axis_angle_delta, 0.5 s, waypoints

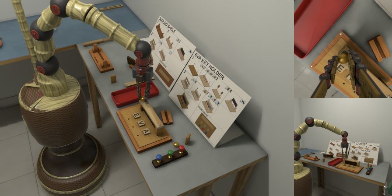R 432 -428 120, 0 1 -100, 71 -70 0, 24. Base. Camera 14 -1397 1073, 30 67 -68, 91 -42 0

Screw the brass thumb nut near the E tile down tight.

position: 0.0 -0.2 -0.1; rotation: 0.00 0.01 -1.00 65.9; gripper: 3.9
base: 0.0 0.0 0.0
